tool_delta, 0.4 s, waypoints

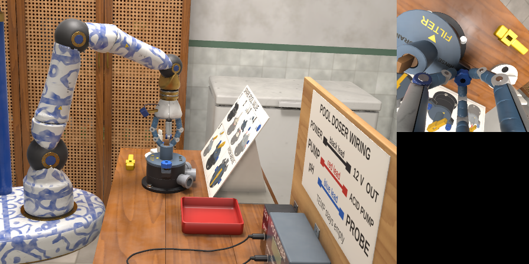R -71 559 1645, -1 100 0, -13 0 99, 25, tips 0 -21 146, 17 10 146, -18 9 146. Camera 1507, 2 30 95, 100 -6 0

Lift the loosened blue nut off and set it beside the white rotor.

R500500497500500402485t500513495i485489491m517493492
